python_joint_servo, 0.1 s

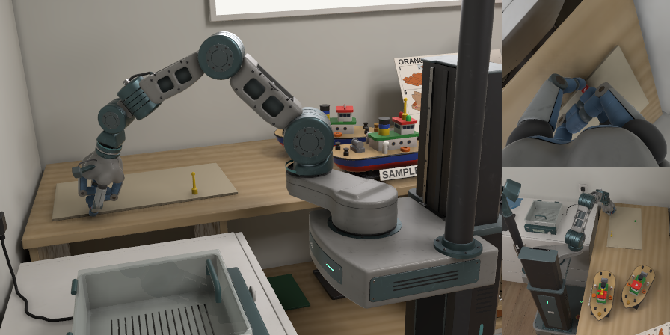R joints 65 -46 37 87 7 33 63, 634 -357 23, 33 -22 -92, 2 -97 24, 11, tips 0 -15 158, -23 0 97, 0 15 159, 14 0 131. Torso joints 576. Base. Camera 547 1013 557, -22 -92 -32, -97 25 -4
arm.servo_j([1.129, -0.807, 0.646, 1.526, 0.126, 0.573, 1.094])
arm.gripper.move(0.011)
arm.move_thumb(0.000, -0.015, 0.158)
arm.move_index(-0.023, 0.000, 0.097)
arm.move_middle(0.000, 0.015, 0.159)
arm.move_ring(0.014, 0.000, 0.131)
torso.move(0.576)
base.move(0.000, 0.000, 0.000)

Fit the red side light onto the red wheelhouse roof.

arm.servo_j([1.127, -0.804, 0.645, 1.522, 0.122, 0.578, 1.094])
arm.gripper.move(0.000)
arm.move_thumb(0.000, -0.013, 0.157)
arm.move_index(-0.024, 0.000, 0.099)
arm.move_middle(0.000, 0.011, 0.157)
arm.move_ring(0.017, 0.000, 0.128)
